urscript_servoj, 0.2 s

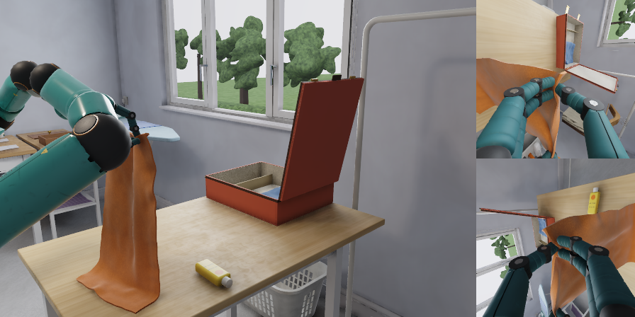R joints 140 54 -64 108 -107 101 79, 534 -47 438, 79 0 -61, -61 -3 -79, 0, tips 0 -4 146, 12 10 145, -12 11 145. L joints 132 69 -55 114 -105 102 70, 535 147 443, 79 2 -62, 62 -3 79, 0, tips 0 6 146, 12 -9 146, -12 -10 146. Torso joints 396. Base. Camera 106 -956 624, 62 74 -25, 76 -65 -1
servoj([2.4435, 0.9486, -1.1155, 1.8865, -1.8638, 1.7552, 1.3760]) # right
rq_move(255) # right
set_thumb([0.000, -0.004, 0.146]) # right
set_index([0.012, 0.010, 0.145]) # right
set_middle([-0.012, 0.011, 0.145]) # right
servoj([2.3062, 1.1961, -0.9614, 1.9975, -1.8408, 1.7786, 1.2158]) # left
rq_move(255) # left
set_thumb([0.000, 0.006, 0.146]) # left
set_index([0.012, -0.009, 0.146]) # left
set_middle([-0.012, -0.010, 0.146]) # left
set_torso([0.396])
set_base([0.000, 0.000, 0.0000])

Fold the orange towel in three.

servoj([2.4425, 0.9500, -1.1152, 1.8886, -1.8648, 1.7549, 1.3767]) # right
set_thumb([0.000, 0.023, 0.127]) # right
set_index([0.012, -0.010, 0.136]) # right
set_middle([-0.012, -0.009, 0.136]) # right
servoj([2.3055, 1.1956, -0.9617, 1.9979, -1.8416, 1.7787, 1.2173]) # left
set_thumb([0.000, -0.023, 0.127]) # left
set_index([0.012, 0.013, 0.135]) # left
set_middle([-0.012, 0.011, 0.136]) # left
